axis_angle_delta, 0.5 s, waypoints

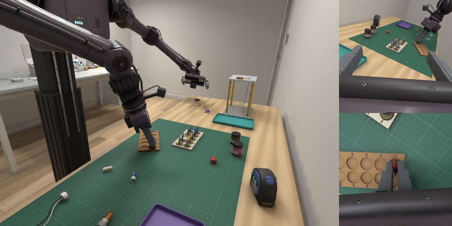R 466 -91 32, 26 25 -93, 62 -78 -4, 7. L 460 343 140, 39 -92 -7, -91 -40 15, 110. Camera 748 -544 326, -41 84 -35, 90 44 2

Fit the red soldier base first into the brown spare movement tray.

right position: 0.1 0.1 -0.3; rotation: 0.45 -0.64 0.62 0.2; gripper: 0.6
left position: 0.0 0.0 0.0; rotation: 0.61 -0.77 0.18 0.1
